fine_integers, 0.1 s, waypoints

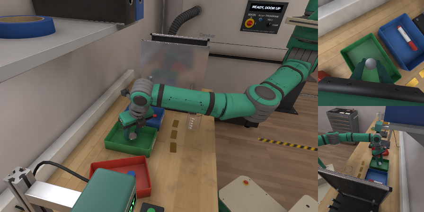R 280 758 44, 34 2 -94, 7 -100 0, 43. Camera -271 986 588, 70 -46 -55, -53 -85 4
27996,75770,4413,-30797,-1128,-5421,4269

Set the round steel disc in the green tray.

27781,75828,2314,-30777,-1120,-5397,3265
